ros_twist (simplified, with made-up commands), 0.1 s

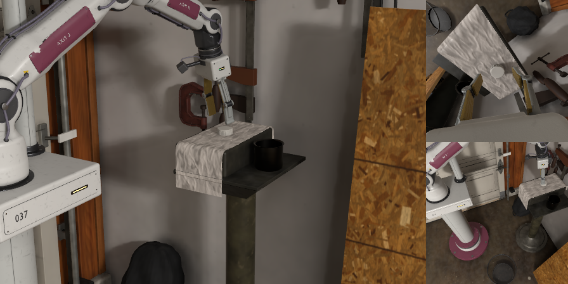R 164 702 885, 5 20 -98, -90 43 5, 81. Camera 1176 -974 1416, -50 81 -30, 85 52 0

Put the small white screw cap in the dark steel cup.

twist: {linear: {x: 0.006, y: 0.023, z: -0.080}, angular: {x: 0.00, y: 0.00, z: 0.00}}
gripper: {position: 0.081}
